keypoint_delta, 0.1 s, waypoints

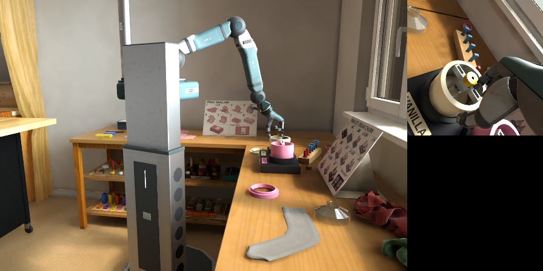R 381 318 1668, 0 100 0, 97 0 24, 33, tips 15 14 125, 14 82 125, 6 43 74. Base. Camera 1224, 0 19 98, 100 1 0

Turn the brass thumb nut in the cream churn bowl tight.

R488500515504500501496500499t500500500i501498500m500500499 B500500499
